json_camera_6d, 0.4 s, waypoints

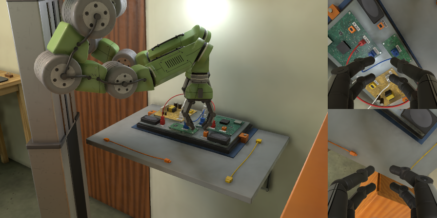R 120 56 1093, 0 98 19, 100 0 -1, 26, tips 19 -21 147, 18 21 147, -18 22 147, -18 -21 146. L 135 -42 1289, 0 93 38, -95 13 -30, 27, tips 18 22 146, 18 -22 147, -18 -21 146, -18 21 146. Base. Camera 618, 0 -93 -38
{"right": {"position": [0.120, 0.056, 1.093], "rotation": [0.012, -0.192, 0.981, 1.000, 0.003, -0.012], "gripper": 0.026, "thumb": [0.019, -0.021, 0.147], "index": [0.018, 0.021, 0.147], "middle": [-0.018, 0.022, 0.147], "ring": [-0.018, -0.021, 0.146]}, "left": {"position": [0.135, -0.042, 1.289], "rotation": [0.325, 0.358, -0.875, -0.946, 0.126, -0.299], "gripper": 0.027, "thumb": [0.018, 0.022, 0.146], "index": [0.018, -0.022, 0.147], "middle": [-0.018, -0.021, 0.146], "ring": [-0.018, 0.021, 0.146]}, "base": [0.000, 0.000, 0.000]}

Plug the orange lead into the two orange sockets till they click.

{"right": {"position": [0.090, 0.069, 1.100], "rotation": [-0.289, -0.021, 0.957, 0.951, -0.120, 0.284], "gripper": 0.026, "thumb": [0.019, -0.021, 0.146], "index": [0.018, 0.021, 0.146], "middle": [-0.018, 0.021, 0.146], "ring": [-0.018, -0.021, 0.146]}, "left": {"position": [0.137, -0.047, 1.302], "rotation": [-0.064, 0.377, -0.924, -0.998, -0.024, 0.059], "gripper": 0.028, "thumb": [0.018, 0.022, 0.146], "index": [0.018, -0.022, 0.147], "middle": [-0.018, -0.021, 0.146], "ring": [-0.018, 0.022, 0.146]}, "base": [0.000, 0.000, 0.000]}
